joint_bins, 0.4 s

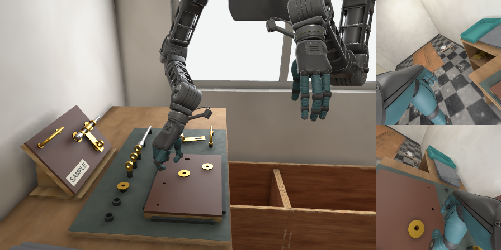R joints -25 24 -8 112 -15 -59 59, 379 -336 69, 3 -2 -100, 85 -53 3, 26, tips 16 18 107, 16 75 108, 6 43 74, -10 40 66. L joints 20 -4 -38 110 -13 -99 34, 494 -10 318, 0 0 -100, -100 0 0, 96, tips 15 12 123, 21 -106 124, 4 -106 125, -13 -107 122. Torso joints 571. Camera 1132 -194 547, -91 -10 -41, -10 99 -2

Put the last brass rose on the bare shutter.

148 154 147 87 174 155 107 69 128 128 128 128 128 128 128 128 128 128 128 128 128 128 128 128 128 128 128 255 128 128 128 128 128 128 128 128 128 128 128 128 128
